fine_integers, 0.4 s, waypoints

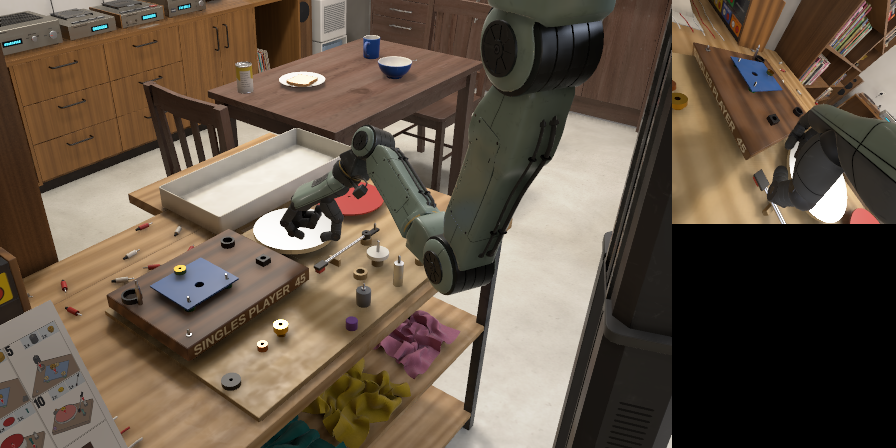R 500 -293 102, 1 0 -100, 99 16 1, 19, tips 23 30 129, 23 83 130, 8 52 89, -13 49 80. Base. Camera 56 831 869, 28 -81 -52, -94 -33 0
49978,-29265,10163,20265,23907,81,1865,2267,2976,12854,2265,8285,13046,830,5217,8913,-1329,4877,7952,0,0,0

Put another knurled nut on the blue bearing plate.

38387,-37988,10072,21418,23004,6,1888,2278,2998,12883,2271,8337,13063,832,5215,8897,-1327,4869,7936,27,0,-4
